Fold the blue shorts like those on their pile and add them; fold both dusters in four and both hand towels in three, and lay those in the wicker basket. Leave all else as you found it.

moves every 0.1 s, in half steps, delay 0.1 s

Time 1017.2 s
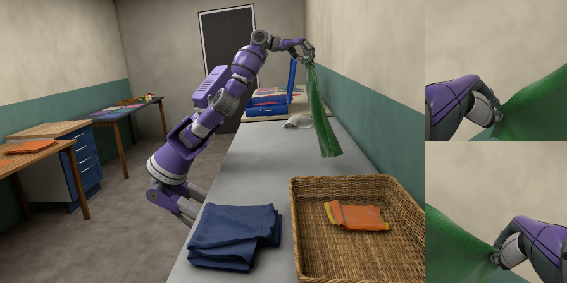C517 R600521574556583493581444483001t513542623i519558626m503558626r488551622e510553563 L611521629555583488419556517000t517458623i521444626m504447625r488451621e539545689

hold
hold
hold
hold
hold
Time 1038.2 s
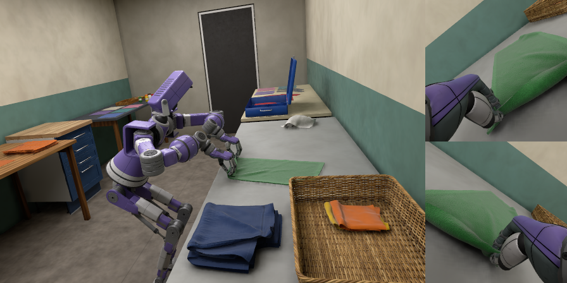C517 R506645598515599500597485480002t514540623i520558626m504558626r488552622e427604543 L517645653514599497403515520000t517459623i521444626m504446624r488449621e495605735

Rt501491501i501505500m500504500r500508500 L499500502501500503500t498510501i500494499m500491501r500491500
R500500500501500503500i501503500m500503500r500504500 Lt499507501i500496500m500495501r500495500
R499500502501500503500t500493500i500506499m500505499r500506500 L498500499501500503500t499507501i500494500m500494500r500493500
R497500501501500503500t500498500i500502500m500502500r500502500 L498500499t500503500i500497500m500498500r500496500
Rt500496500i500505500m500505500r500506500 L498500499499500502500t500505500i500495500m500495500r500494500
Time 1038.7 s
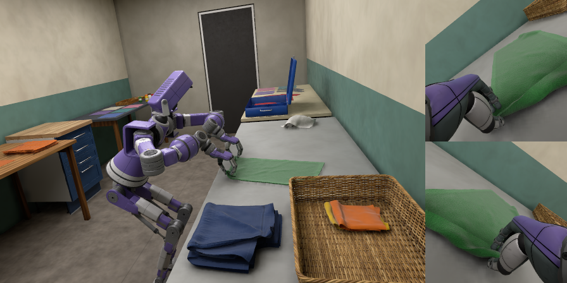C517 R506646599513599501597487480018t515530624i521563625m504563625r488563622e427604544 L517645653512599498403513520017t515469624i521437625m504437625r488437621e495605735

R498500499501500503500t500498500i500502500r500504500 L499500502499500502500t500502500i500498500m500498500r500498500
Rt500495500i500505500m500506500r500506500 L499500502501500503500t500505500i500495500m500495500r500495500
R499500502501500503500t500498500i500502500m500502500r500502500 L498500499501500503500t500502500i500498500m500498500r500498500
R495500502t500496500i500504500m500503500r500503500 L496500500t500504500i500496500m500496500r500496500
R490498502499500502500 L490498502501500503500m500498500
